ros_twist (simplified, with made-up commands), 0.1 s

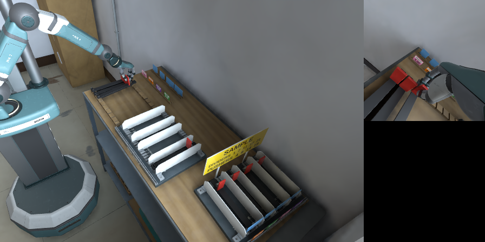R 46 602 86, 1 0 -100, -1 100 0, 1, tips 15 37 124, 24 53 125, 6 54 125. Base. Camera 1132 124 948, -53 45 -72, 59 81 7

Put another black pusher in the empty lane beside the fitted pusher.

twist: {linear: {x: 0.000, y: 0.010, z: 0.216}, angular: {x: -0.08, y: 0.00, z: 0.00}}
gripper: {position: 0.000}
thumb: {thumb_x: 0.000, thumb_y: 0.000, thumb_z: 0.000}
index: {index_x: 0.000, index_y: 0.000, index_z: 0.000}
middle: {middle_x: 0.000, middle_y: 0.000, middle_z: 0.000}
cmd_vel: {linear: {x: 0.000, y: 0.000}, angular: {z: 0.00}}
